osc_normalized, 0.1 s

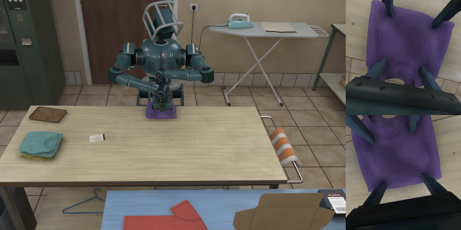R 411 7 886, -22 0 -97, -3 100 0, 95. L 292 2 885, 23 1 -97, 3 -100 0, 85. Base. Camera 1992 -24 2050, -80 5 -59, 4 100 3

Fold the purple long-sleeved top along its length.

[0.001, 0.000, 0.048, 0.000, 0.000, 0.000, -0.73, -0.004, 0.002, 0.044, 0.000, 0.000, 0.000, -0.54, 0.000, 0.000, 0.000]
